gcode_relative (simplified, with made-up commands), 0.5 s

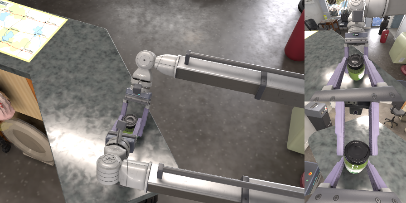R 884 94 1112, -5 71 -70, 100 8 1, 58. L 883 97 1176, 16 -89 -43, -98 -18 1, 49. Camera 637 576 2016, 20 -55 -81, -93 -36 2

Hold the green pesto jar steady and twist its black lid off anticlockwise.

T1 G91 G1 X0.0 Y0.1 Z0.0 A0.0 B0.0 C0.0 S49.3
T2 G91 G1 X-1.2 Y-0.4 Z0.1 A0.1 B0.2 C20.9 S39.3
